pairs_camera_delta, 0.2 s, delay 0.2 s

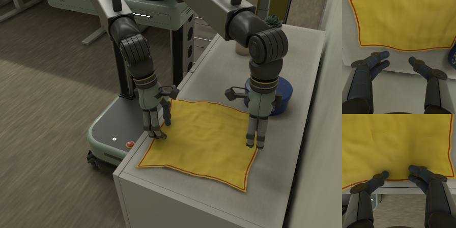R -22 39 872, 27 80 53, -36 59 -72, 42, tips 0 -31 145, 12 28 147, -12 28 147. L 217 53 764, 10 77 63, 35 -62 70, 41, tips 0 30 145, 12 -28 147, -12 -28 147. Camera 1438, -3 -74 -68

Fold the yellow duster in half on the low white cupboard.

R: position x=-1 y=+2 z=+2 rotation rx=-0.2 ry=-0.4 rz=+0.3 grip=+1 thumb thumb_x=+0 thumb_y=-1 thumb_z=+0 index index_x=+0 index_y=+0 index_z=+0 middle middle_x=+0 middle_y=+0 middle_z=+0 | L: position x=-1 y=+8 z=+16 rotation rx=+0.0 ry=-0.8 rz=-0.6 grip=+1 thumb thumb_x=+0 thumb_y=+0 thumb_z=+1 index index_x=+0 index_y=+0 index_z=+0 middle middle_x=+0 middle_y=+0 middle_z=+0
